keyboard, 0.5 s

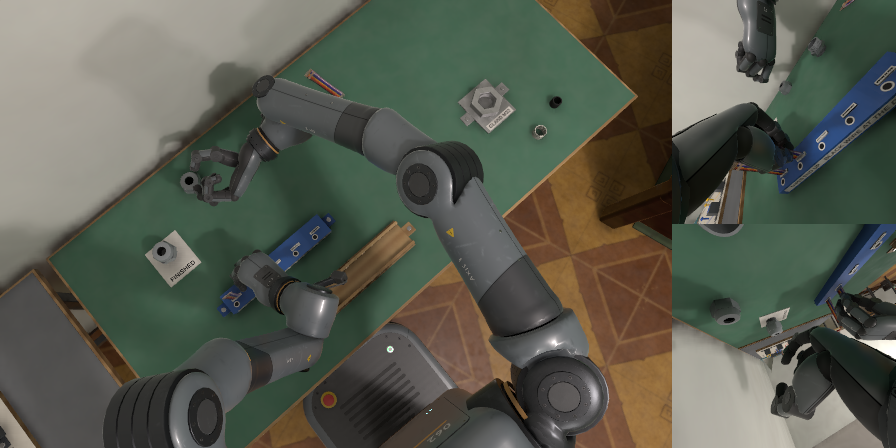R -275 908 250, -98 -14 -11, 1 56 -83, 16, tips 17 24 108, 26 69 109, 6 44 75, -13 40 67. L -166 1000 73, -34 93 -14, 67 13 -73, 0, tips 17 -42 123, 24 -53 124, 6 -55 124, -13 -49 121. Camera 1057, -1 98 18, 100 1 0

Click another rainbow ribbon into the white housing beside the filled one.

R> x1 L> f3 s1
